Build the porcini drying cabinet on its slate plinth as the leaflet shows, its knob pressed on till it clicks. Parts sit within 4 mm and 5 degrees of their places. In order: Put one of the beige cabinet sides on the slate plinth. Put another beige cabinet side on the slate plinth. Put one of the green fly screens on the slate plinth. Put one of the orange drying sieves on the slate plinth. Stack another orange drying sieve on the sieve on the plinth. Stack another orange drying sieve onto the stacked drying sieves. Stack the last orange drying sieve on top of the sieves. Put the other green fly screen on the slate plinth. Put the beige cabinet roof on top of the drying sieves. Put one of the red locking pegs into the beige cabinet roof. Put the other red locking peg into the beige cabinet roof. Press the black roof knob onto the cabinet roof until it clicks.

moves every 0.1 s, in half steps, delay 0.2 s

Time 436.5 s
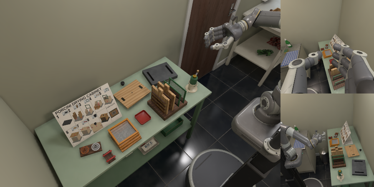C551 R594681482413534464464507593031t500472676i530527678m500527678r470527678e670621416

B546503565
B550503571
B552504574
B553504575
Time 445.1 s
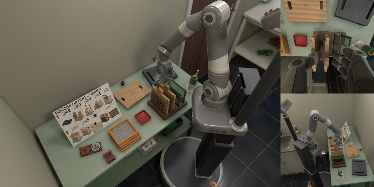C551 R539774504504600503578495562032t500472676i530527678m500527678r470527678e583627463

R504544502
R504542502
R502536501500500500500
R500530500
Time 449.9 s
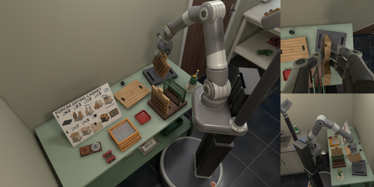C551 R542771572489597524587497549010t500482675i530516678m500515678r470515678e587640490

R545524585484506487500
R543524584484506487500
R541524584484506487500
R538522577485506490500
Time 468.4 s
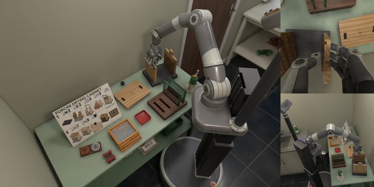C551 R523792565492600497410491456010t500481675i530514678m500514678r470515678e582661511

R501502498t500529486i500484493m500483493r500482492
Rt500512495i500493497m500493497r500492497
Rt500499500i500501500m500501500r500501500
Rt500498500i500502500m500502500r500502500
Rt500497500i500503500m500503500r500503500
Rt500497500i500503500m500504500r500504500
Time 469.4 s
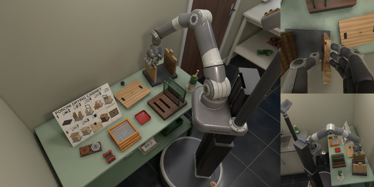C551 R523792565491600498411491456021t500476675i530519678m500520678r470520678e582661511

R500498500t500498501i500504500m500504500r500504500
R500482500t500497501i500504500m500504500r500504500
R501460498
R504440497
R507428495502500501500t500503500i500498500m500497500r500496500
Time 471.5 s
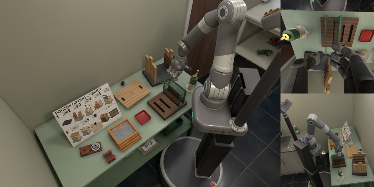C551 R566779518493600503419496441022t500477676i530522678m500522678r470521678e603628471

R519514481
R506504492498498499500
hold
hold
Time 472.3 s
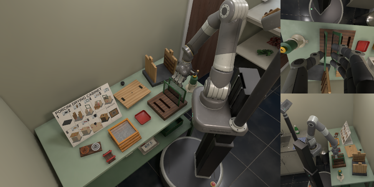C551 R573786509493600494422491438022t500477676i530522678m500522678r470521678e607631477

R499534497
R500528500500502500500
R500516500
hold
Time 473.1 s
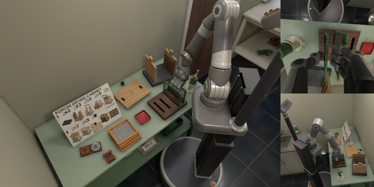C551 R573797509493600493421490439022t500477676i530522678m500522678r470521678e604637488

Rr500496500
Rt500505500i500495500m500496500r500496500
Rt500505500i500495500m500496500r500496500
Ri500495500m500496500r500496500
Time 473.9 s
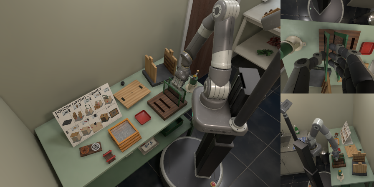C551 R573797509493600493421490439005t500485676i530512678m500514678r470513678e604637488

Rt500501499i500498499m500501500r500499500
R500502500t500515493i500492496m500494497r500494497
Rt500528485i500485494m500488494r500488494
Rt500536478i500480491m500482491r500482491
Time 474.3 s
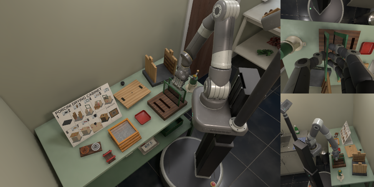C551 R573797509493600493421490439003t500485676i530511678m500512678r470511678e604637488

R500498500i500480491m500482492
R500488500r500482491
R500476500t500533480
R500466500i500480491
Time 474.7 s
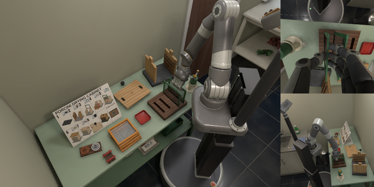C551 R573797509493600493421490439000t500489675i530510678m500511677r470511677e605636487

R500460500
R500464500
R500472500
R500486500
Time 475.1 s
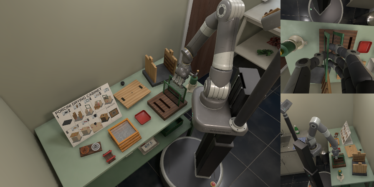C551 R573789509493600494421491439000t500489675i530510678m500511677r470511677e606633481

R500496500
hold
hold
R494480511502508501500
R490460522504516502500
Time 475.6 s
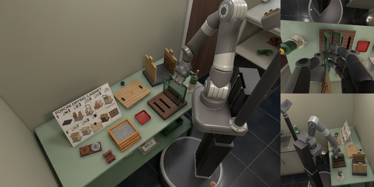C551 R573787509493600493421490439000t500489675i530510678m500511677r470511677e607631478

R484440530505526503500
R480428537508532502500e474472429
R477422542508534502500e466474427
R475420543507536504500
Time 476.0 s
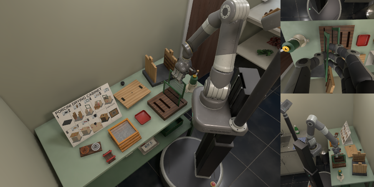C551 R570777515491600498413491451000t500489675i530510678m500511677r470511677e605626465

R478420545507536504500
R481420544507536504500
R479420543508536502500
R477424542508534502500
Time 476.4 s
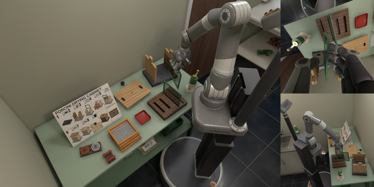C551 R565759525489599507403491476000t500489675i530510678m500511677r470511677e601622452

R475430546509534505500
R473436551508534506500
R471448557509534509500
R470460561510534510500
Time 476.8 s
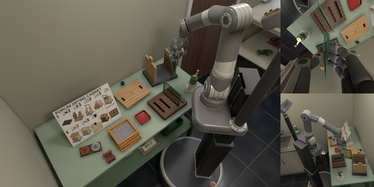C551 R560742535490598516401489503000t500489675i530510678m500511677r470511677e599622447

R468472564511532513500
R466484568512532516500
R463492573512532516500
R459498576510532515500
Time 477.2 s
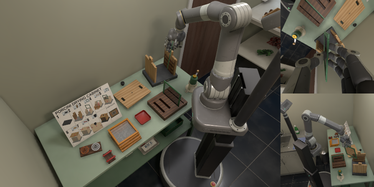C551 R552734549486596526406479527000t500489675i530510678m500511677r470511677e599623453

R457500579506532514500
R457500584501532512500e492526578
R456500586495532509500
R459502585489534508500
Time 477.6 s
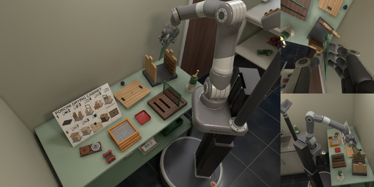C551 R544733564484593533417469546000t500489675i530510678m500511677r470511677e598625463

R458500582486532506500
R458500578482530504500
R463500573483528502500
R468502569483526502500
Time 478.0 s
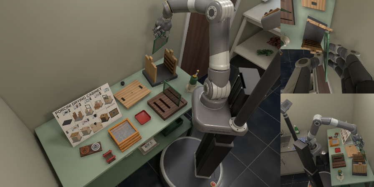C551 R535733583487595529433470568000t500489675i530510678m500511677r470511677e593634483

R475518550481526501500
R484538530481526497500
R492546514488518498500
R496544503494508499500
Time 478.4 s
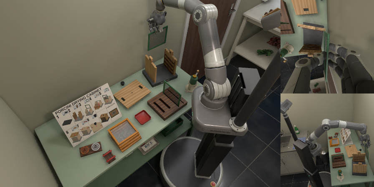C551 R528736597492599514451484586000t500489675i530510678m500511677r470511677e580654504

R503526499498504499500
R501508498r500481491
hold
hold
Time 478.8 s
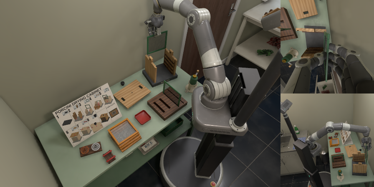C551 R527744598494599509457489590000t500489675i530510678m500511677r470511677e579658507

R501504503
R503512504
R504516502500498500500
R502518501
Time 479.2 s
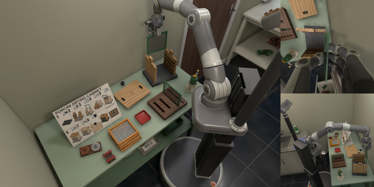C551 R527745598494599510457489590000t500489675i530510678m500511677r470511677e579658507

R501518498502500501500
R499518497
R499510497
hold
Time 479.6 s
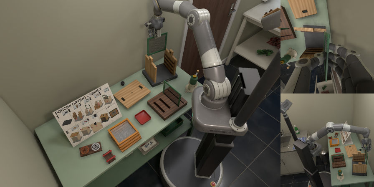C551 R527749599494599510457488589000t500489675i530510678m500511677r470511677e579658508

hold
hold
R501524498
R500550500
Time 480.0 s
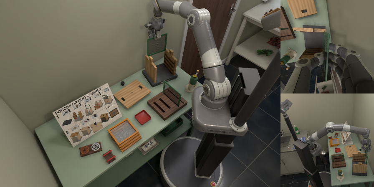C551 R527750598494599510457488589000t500489675i530510678m500511677r470511677e579658508

R500566500e504520518
R500572500
R503574499
R501574498
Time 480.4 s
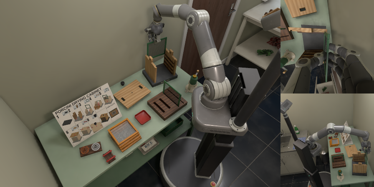C551 R527764598494599510457488590000t500489675i530510678m500511677r470511677e579662511

R500574500
R500576500
R500570500
R501560498
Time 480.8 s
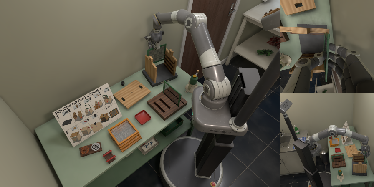C551 R527781598494599510457488589000t500489675i530510678m500511677r470511677e578669515

R501544498
R500528500
R500512500
Rt500532481r500480490
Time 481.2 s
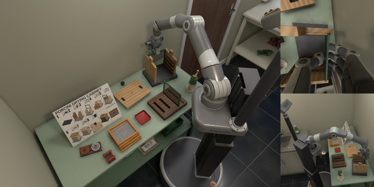C551 R527791598494599510457488589000t500489675i530510678m500511677r470511677e576674518

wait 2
Rt500517492i500490496m500491496r500490496
Rt500501500i500499500m500499500r500499500
Rt500499500i500501500m500501500r500501500
Rt500498500i500503500m500503500r500503500
Rt500497500i500504500m500504500r500504500
Rt500497500m500504500
Rt500497500i500503500r500503500
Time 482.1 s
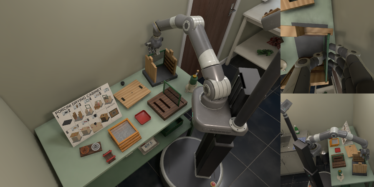C551 R528791598494599510457488589004t500486676i530513678m500513677r470513678e576674518

Rt500497500i500503500m500501500
Rt500497500m500501500
Rr500501500
R500486500t500495500i500504500m500504501r500504500
R500462500
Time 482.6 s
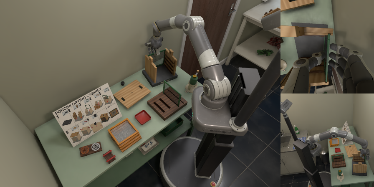C551 R527792598494599510457488589011t500482676i530517678m500516677r470517678e576674518

R507452483502504501500
R518458458504512505500m500502500e527434467
R530472436508518506500t500492500i500507500m500508500r500508500
R537488422509520509500t500491500i500508500m500509500r500509500
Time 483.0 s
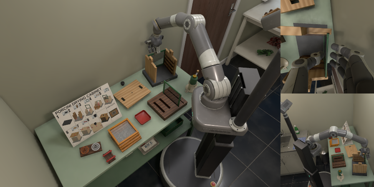C551 R528785597494599511458487590018t500478676i530520678m500520678r470520678e577669515

R540498413508522511500
R541502406508526511500i500504500
R541502399509528509500
R536500395505526507500
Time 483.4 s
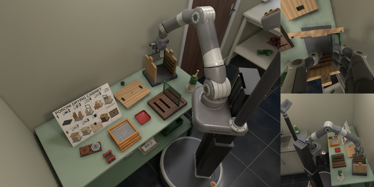C551 R536781579488597520476477594035t500470676i530528678m500528678r470528678e585648499

R527500394502526505500
R520502395498528504500
R512502393494528503500
R503500393488528501500
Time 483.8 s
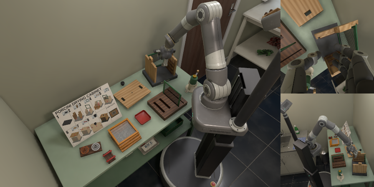C551 R543781559487595527495472596037t500469676i530529678m500529678r470529678e584638487

R498500394488528498500
R490502397484528496500
R485500397481526497500e491486461
R485500397481526497500e500488466
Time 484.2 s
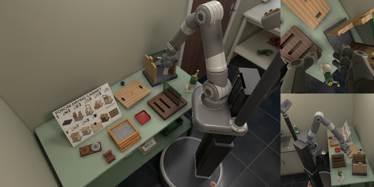C551 R545782532492597523520479596037t500469676i530529678m500529678r470529678e578631469

R485502397481528497500
R485512397481528497500
R484526403483530498500
R488550421485532499500
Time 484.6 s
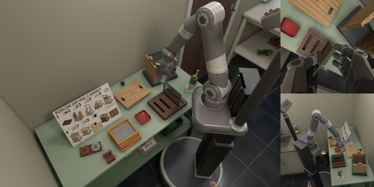C551 R543782512497599512537490592037t500469676i530529678m500529678r470529678e577629463

R491572441487534500500
R494592465491534500500
R497602485496530500500
R498602495499526502500
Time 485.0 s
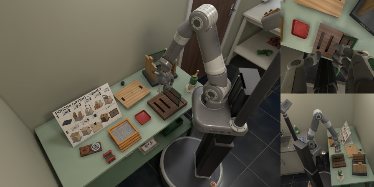C551 R540792493500600502559498581037t500469676i530529678m500529678r470529678e568632465

R500594500501524503500
R502572501501518503500
R500548500502512501500
R500522500500506500500
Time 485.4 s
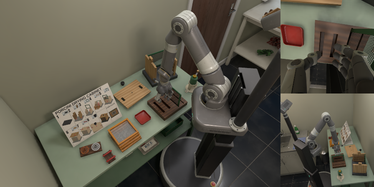C551 R540817491500600500576500565037t500469676i530529678m500529678r470529678e550651481

hold
hold
hold
R500520500502500501500
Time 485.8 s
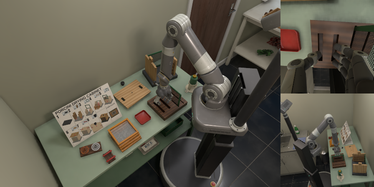C551 R540821491500600500579500562037t500469676i530529678m500529678r470529678e548654483

R502538501
R501540503
R501534503
R501526498
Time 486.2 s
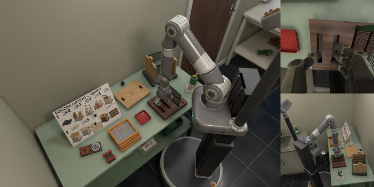C551 R540826491500600500579500562037t500469676i530529678m500529678r470529678e545659487

R501520498
R500510500
hold
Rm500501500
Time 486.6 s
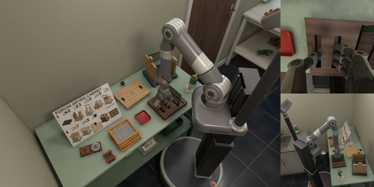C551 R540831491500600500578500562035t500470675i530529678m500528678r470529678e544663489

Rt500498501
R499504497i500501500r500501501
R494506494
R486506488t500497501m500501500
R482506483
R478506481t500494502
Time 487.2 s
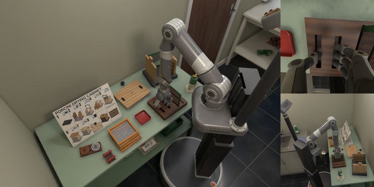C551 R539831491500600501579500562035t500472675i530530678m500530678r470530678e543663488

R476506481i500498500r500498500
R476506481t500491503i500497500m500497500r500497500
R476508481t500490503i500496500m500496500
R477508483t500489502i500496499r500496499
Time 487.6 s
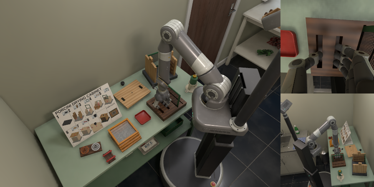C551 R536831489500600501579499562035t500474675i530532678m500532678r470532679e540663485

Rt500489502i500496499m500496499r500496499
R494506494t500489502
R496506495
R496506495500500500500t500490503
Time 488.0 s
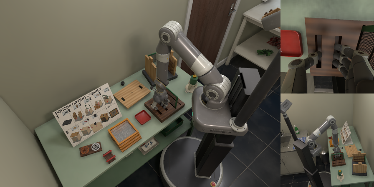C551 R534831486500600500579500562035t500471675i530529678m500529678r470529678e539663483

Rm500499500
hold
Rt500491502r500501500
Ri500501500m500501501
